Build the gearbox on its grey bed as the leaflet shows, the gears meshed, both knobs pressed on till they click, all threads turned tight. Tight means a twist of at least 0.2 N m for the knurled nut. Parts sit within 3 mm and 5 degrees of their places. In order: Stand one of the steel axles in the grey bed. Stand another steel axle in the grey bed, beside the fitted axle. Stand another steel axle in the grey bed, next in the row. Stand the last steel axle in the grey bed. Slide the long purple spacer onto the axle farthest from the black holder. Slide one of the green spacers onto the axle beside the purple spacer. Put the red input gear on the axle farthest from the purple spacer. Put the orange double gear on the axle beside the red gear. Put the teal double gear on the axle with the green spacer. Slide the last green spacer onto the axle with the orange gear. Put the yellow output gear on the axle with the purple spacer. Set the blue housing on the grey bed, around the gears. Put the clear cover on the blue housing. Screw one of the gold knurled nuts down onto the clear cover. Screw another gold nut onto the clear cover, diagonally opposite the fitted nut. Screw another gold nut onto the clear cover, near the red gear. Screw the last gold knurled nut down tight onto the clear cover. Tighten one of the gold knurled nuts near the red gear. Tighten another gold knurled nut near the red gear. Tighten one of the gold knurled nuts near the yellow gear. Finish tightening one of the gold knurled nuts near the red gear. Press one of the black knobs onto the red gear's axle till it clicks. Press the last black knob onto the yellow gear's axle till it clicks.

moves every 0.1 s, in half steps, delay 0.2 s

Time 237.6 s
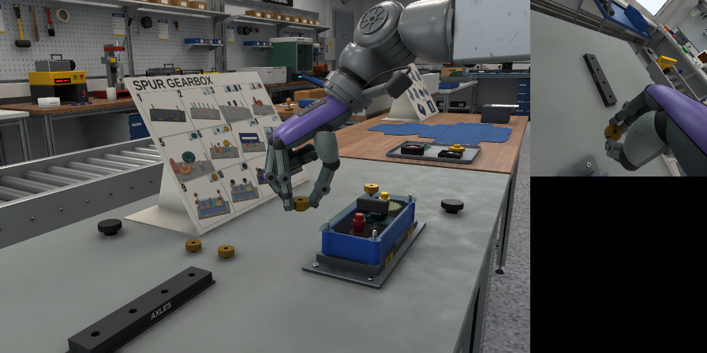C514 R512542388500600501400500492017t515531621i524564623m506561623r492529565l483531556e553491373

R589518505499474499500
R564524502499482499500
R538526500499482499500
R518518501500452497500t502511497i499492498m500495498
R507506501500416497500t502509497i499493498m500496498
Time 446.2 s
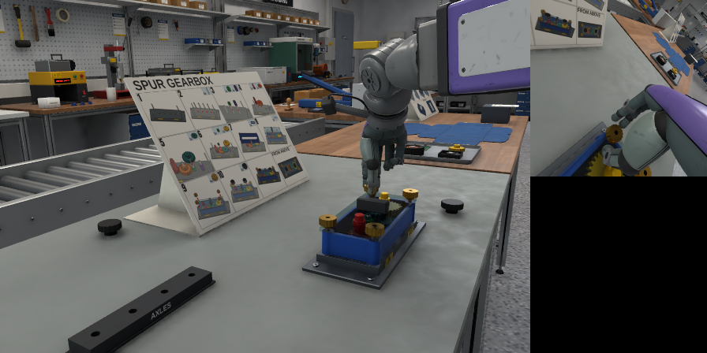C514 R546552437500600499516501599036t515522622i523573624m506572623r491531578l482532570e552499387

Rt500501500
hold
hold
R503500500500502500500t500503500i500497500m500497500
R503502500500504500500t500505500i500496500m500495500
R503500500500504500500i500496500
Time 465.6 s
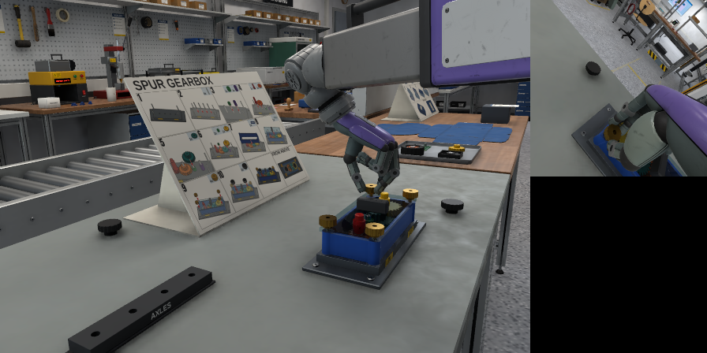C514 R545552437500600500596500471015t512531621i524562623m505559622r492528565l483531557e529499419

hold
hold
hold
R504496504500488500500t511517494i498489497m500496498
R504494507501474501500t503504499i499498499m500499499r500500499l501500500
R504494507501462501500t500499500i500501500m500501500r500500501l501500500
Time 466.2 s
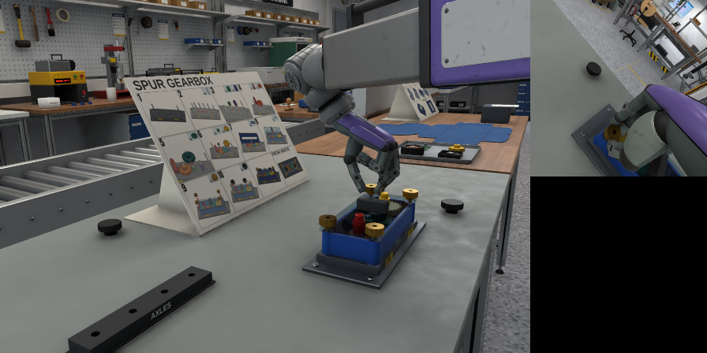C514 R545552437500600499596500474014t512531621i524562623m505559622r492528565l483531557e528500418

R503494506501460501500r499500500l500500501
R502496504500472500500t501500499i500501500r500500499l500500501
Rt501500499i500502500m500500499r500500499
Rt501498499i500504500m500503499
Rt502495500i500507500m500508500r500500503l500500505
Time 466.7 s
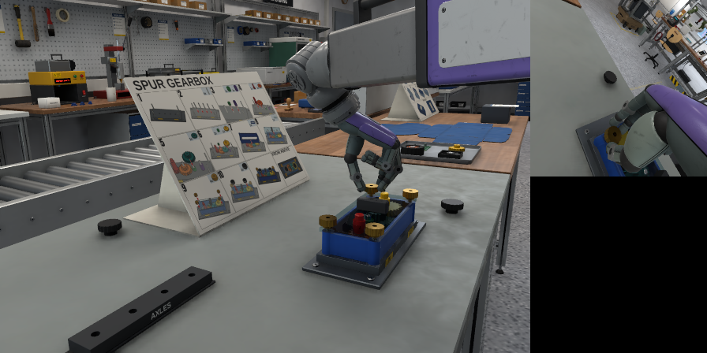C514 R546552437500600499600500501020t511528622i524564623m505562623r492528565l483531557e529499411

R501498499t504493500i500507500m501511500r500501506l499500506
Rt503496501m501508501l500500509
R501494499t502499500i500502500m501503500l500500504
R501480499r500501503l500500505
R501466499t500501500m500499500r500501503l500500504
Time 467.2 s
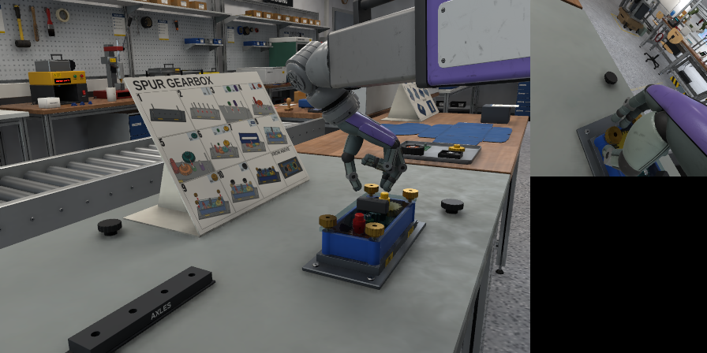C514 R546552438500600500600500501036t515522622i524572623m506573623r492529571l482531564e529499411

R501464499l500500504
R503470500r499501503l500501502
R503484500r499501503l500501502
Rl500501502
Rl500501502
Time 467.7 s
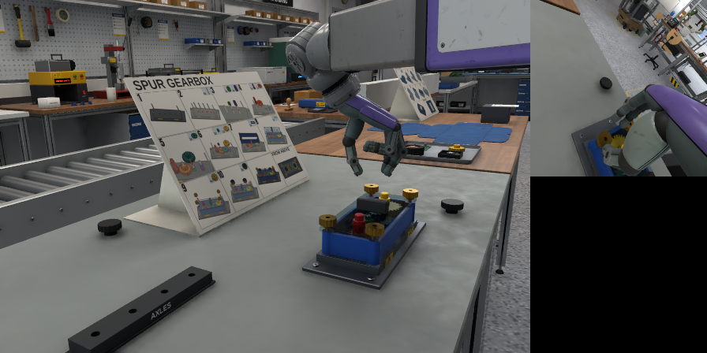C514 R546544438500600500600500501034t515523622i524572623m506572623r492531576l482531568e529493411

hold
B499500500
R501498499 B491501500
B477503500
B462506500
B451507500
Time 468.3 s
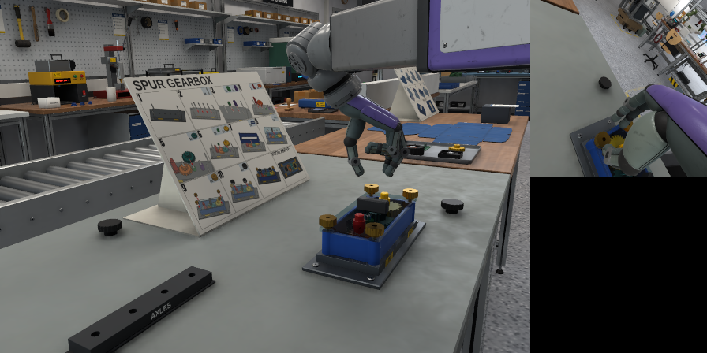C514 R547545436500600499600500501034t515523622i524572623m506572623r491531578l482532570e530492410

B445508500
B445508500
B447508501
B456507501
B468505500
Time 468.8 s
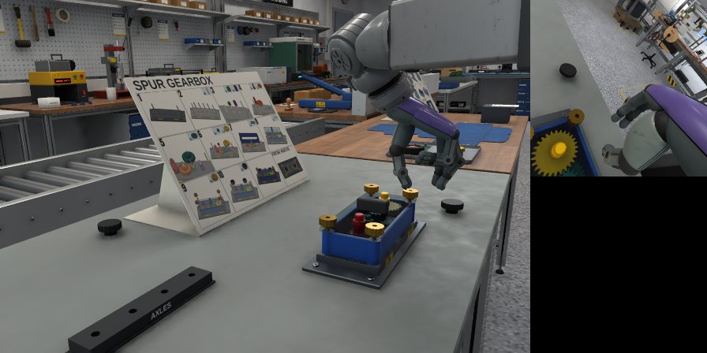C514 R560544411500600500600500501034t515523622i524572623m506572623r491531578l482532570e543492387

B484502500
hold
hold
hold
hold
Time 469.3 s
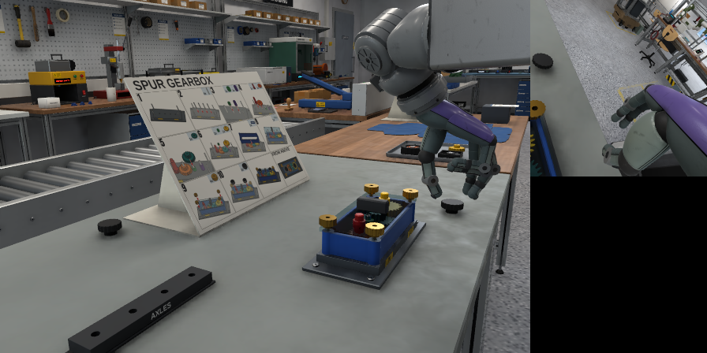C514 R565544401500600500600500502034t515523622i524572623m506572623r491531578l482532570e549492375

R496490496500490500500
R487482493500480500500
R478482488500472500500
R473486488500466500500
R471492487500464500500
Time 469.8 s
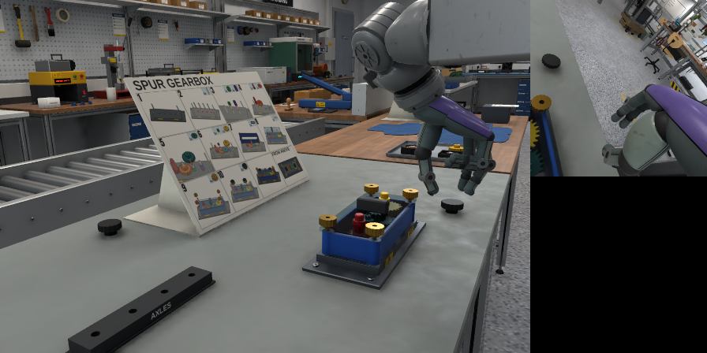C514 R563542400500600499599500511034t515523622i524572623m506572623r491531578l482532570e548491373

R471496487501464501500
R474498487501464501500
R476498488500464500500
R477498489500464500500
R477498489501464501500
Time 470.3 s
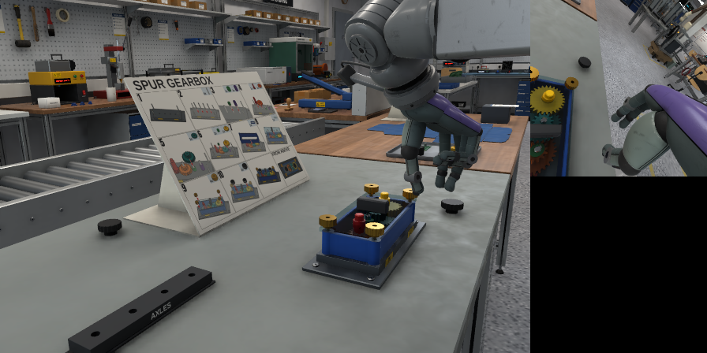C514 R556541397500600500590500543034t515523622i524572623m506572623r491531578l482532570e545489362

R477500489501464501500
R477502489500464500500
R477502489500464500500
R478502488501464501500
R478502488500464503500
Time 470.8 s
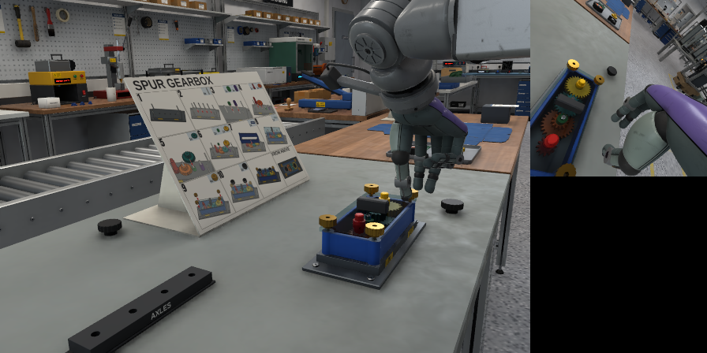C514 R549541395501600500570500571034t515523622i524572623m506572623r491531578l482532570e545490352

R477504489500464503500
R477504489501464501500
R477506489500464500500
R477508489500464500500
R477510489501464501500
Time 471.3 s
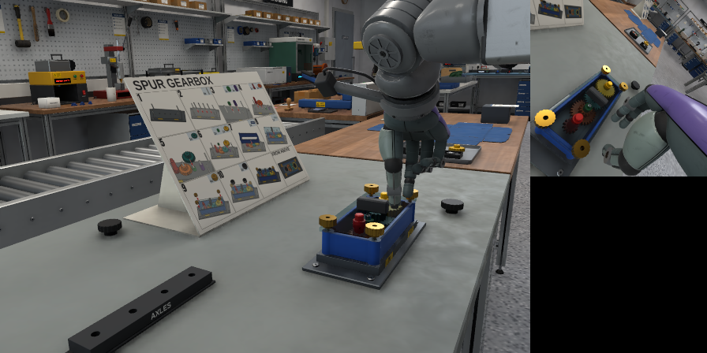C514 R542542392500600500543500590034t515523622i524572623m506572623r491531578l482532570e548491345

R476514488500466503500
R477518489499468501500
R483520492500470500500
R491520495501478501500
R497526497500488503500
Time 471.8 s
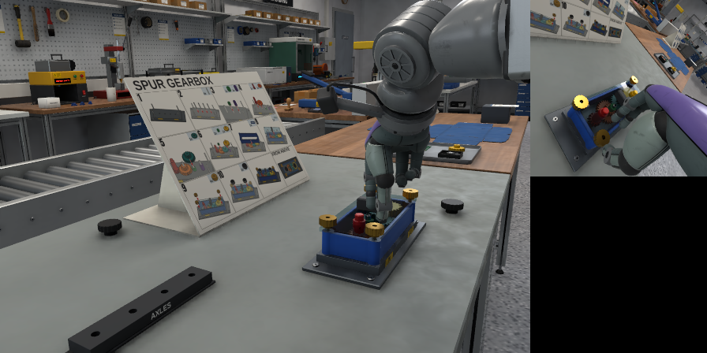C514 R535546389501600500512500599034t515523622i524572623m506572623r491531578l482532570e550494341

R500528500
R503518500
hold
R501498499
hold
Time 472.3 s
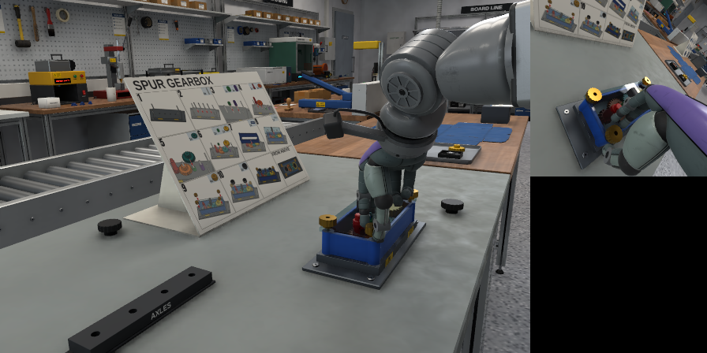C514 R534552389500600500504500600034t515523622i524572623m506572623r491531578l482532570e551499340

Rt500501500m500499500
R503500500500502500500t500504500i500496500m500496500
R504500501500504500500
R501498501500506500500t500504500m500496500
R501498501500506500500t500504500i500496500m500496500
R501498499500506500500i500496500m500496500
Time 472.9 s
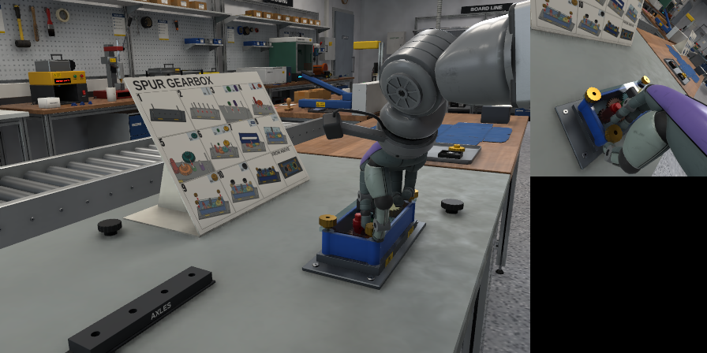C514 R535552389500600500506500600028t515526622i524569623m506568623r491531578l482532570e551499340

R501500499500506500500t500504500i500496500m500496500
R503498500500506500500t500498500i500496500m500496500
R501498501500506500500i500496500m500496500
R500498500500510500500i500501500m500495500
R501500499500516500500t500502500i500499500m501500500
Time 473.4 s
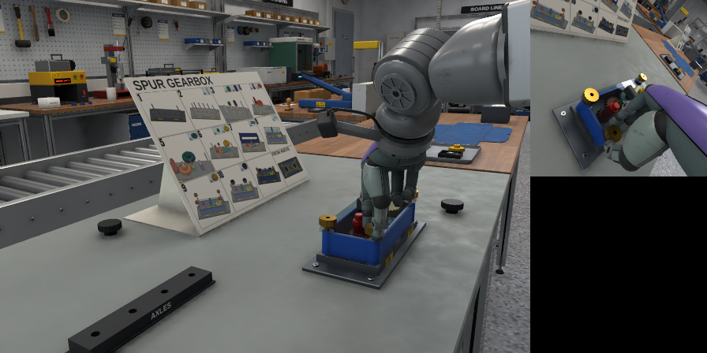C514 R535552389500600500512500599021t515528622i524564623m506563623r491531578l482532570e550499340

R501500499500524500500t501512497i499495499m500496498r500499498l501500499
R501500499500530500500t502520494i498490498m500491496r500499496l502499496
R500498500500532500500t502517495m499491496
R503498500499532499500t503517494i499491498m499491496r500499496l502499496
R503498500499530499500i499491498r500499496l501500496
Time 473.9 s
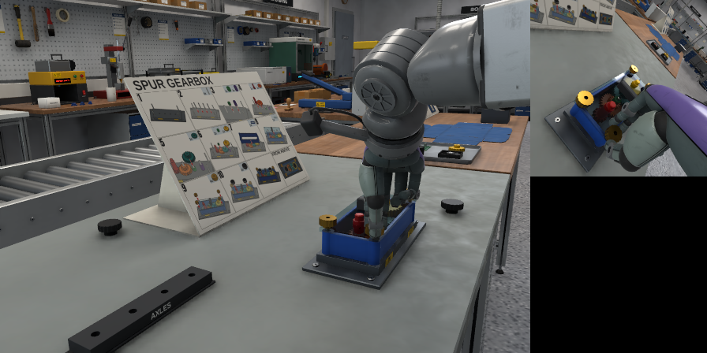C514 R535552389499600500532500595017t514530621i524562623m507561623r491531576l482531567e545499341

R501498499500530500500t505518494r500499496l501499496
R501498499500528500500t507520492i498491497m500490495r500499496l501499496
R501498499500526500500t508522491i498490497m500488495r500499496l501500496
R500498500500526500500t509523491i497489497r500499496
R501498501500526500500t509522491i497488497r500499496
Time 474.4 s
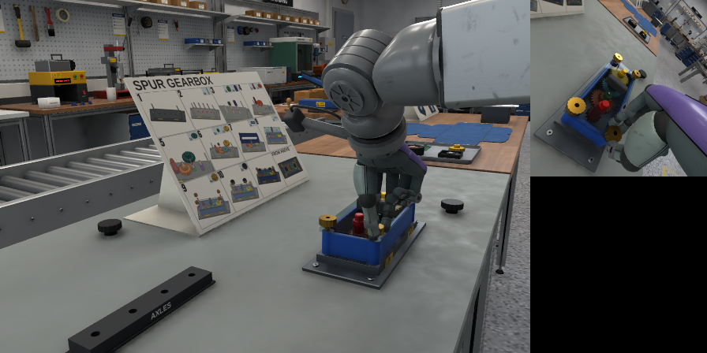C514 R535552389500600500556500583016t511531621i524561623m506561622r491529571l484530561e539499344

R500498503500526500500r500500496l500500498
R499498501499526499500
R500498500499526499500t513523491r500500496
R500498500500524500500
R500498500500518500500
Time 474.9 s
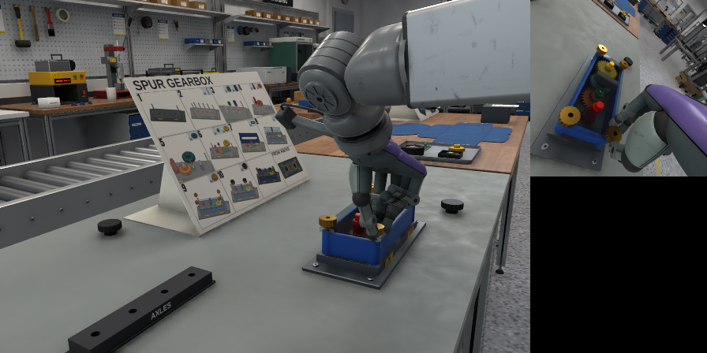C514 R535552389500600500574500567015t508531621i524561623m507561623r492529567l483530557e533499347

R501498501499514501500t516523490m499488494r500500497
R503498500499510501500
R501498499500510500500
R501498499500510500500
R503498500500510500500
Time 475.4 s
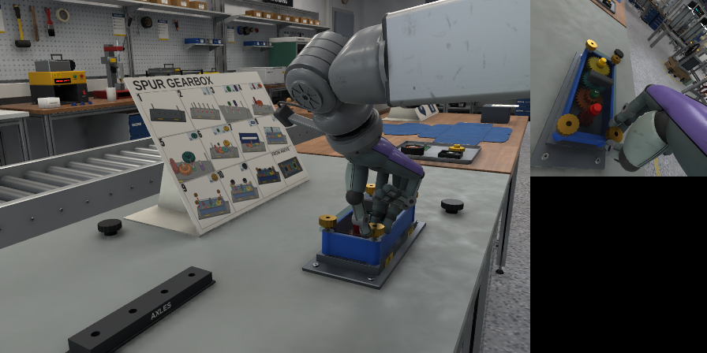C514 R534552389500600500582500557016t515530622i524560622m507562623r492528565l483530556e530499351

R504498498500510500500
R503498497500510500500
R503498497500510500500
R503498497500510500500
R503498497500510500500t502521491i498491497m498486493r500501498
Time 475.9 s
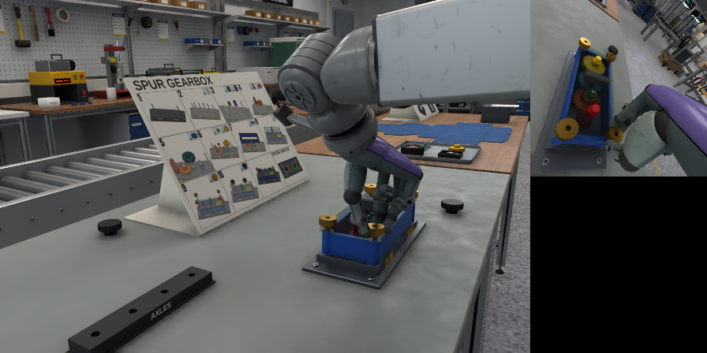C514 R534552389500600500586500550016t516530621i524560622m507562623r492528565l483530556e529499352

R504498496500510500500t499520492
R504498496499516501500
R504498496499522501500
R504498496500520500500t499520492i498492498m501486494
R506498494499514499500
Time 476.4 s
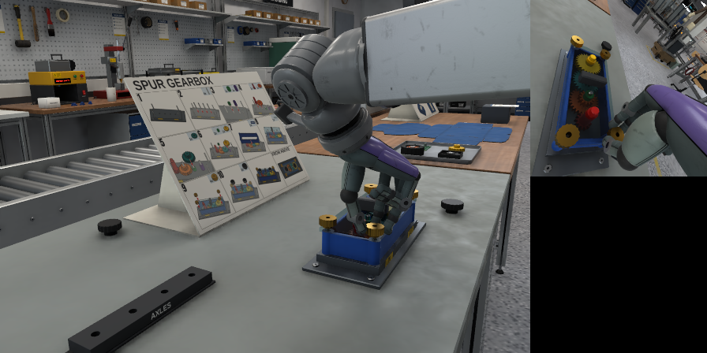C514 R534552389500600500592500540014t520532621i523559622m505562622r492529564l483530556e527499355

R504498493499512499500
R504498496500510500500
R503498494500510500500
R504498493499510501500
Rt500521491i499494498
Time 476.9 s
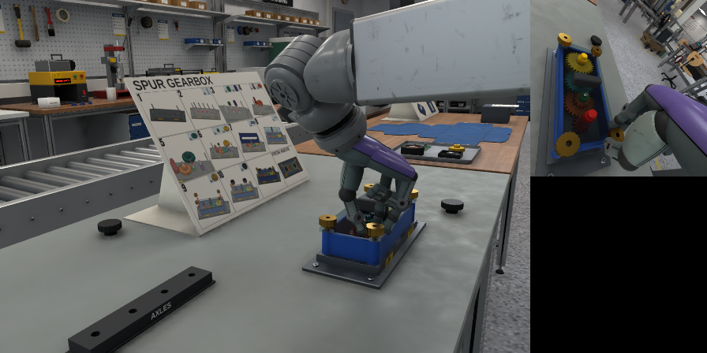C514 R534552390500600501595500530015t518531621i523558622m507563623r492529564l483530556e525499358

hold
hold
hold
R503498494500488500500t500516494i498495498m498488495
R500498494500474500500t500506499i499498500m499496499r500500499l500500501
